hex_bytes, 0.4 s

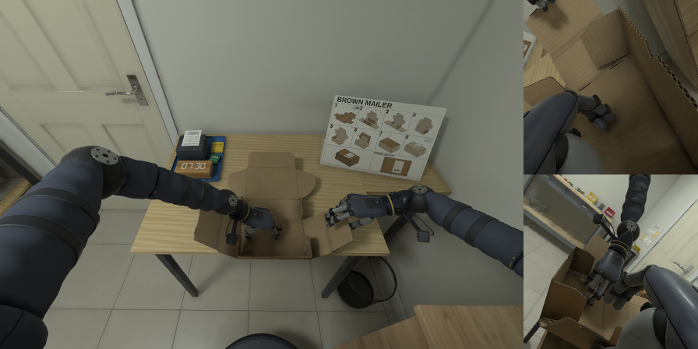R 232 591 334, -49 87 2, -87 -49 3, 49, tips 15 15 124, 23 79 125, 6 80 125, -10 40 66, -21 39 59. L 3 701 352, 1 100 0, -100 1 -8, 72, tips 16 -1 124, 24 -91 125, 7 -87 124, -10 -41 65, -21 -39 58. Base. Head 0 48. Camera 717, 0 74 67, 100 0 0

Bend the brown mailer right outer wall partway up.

819BF58318AC7EE848805800800800800800800800800800800800800800800800800800800800800800665800800800800800800800800800800800800800800800800800800800800
